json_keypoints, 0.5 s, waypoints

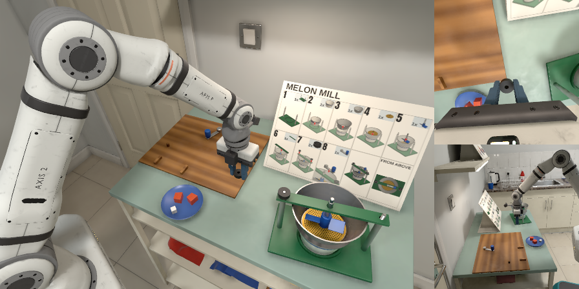R 585 -42 98, 1 0 -100, 27 -96 0, 28. Base. Camera 224 -432 693, 45 60 -66, 75 -65 -8
{"arm": {"points": [584.4, -42.0, 218.3, 578.9, -19.0, 98.2, 592.0, -65.3, 98.3]}, "base": [0.0, 0.0, 0.000]}

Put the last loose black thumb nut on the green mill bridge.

{"arm": {"points": [609.5, -145.4, 304.9, 601.3, -140.0, 184.9, 617.7, -152.5, 185.0]}, "base": [-0.2, 0.0, 0.000]}
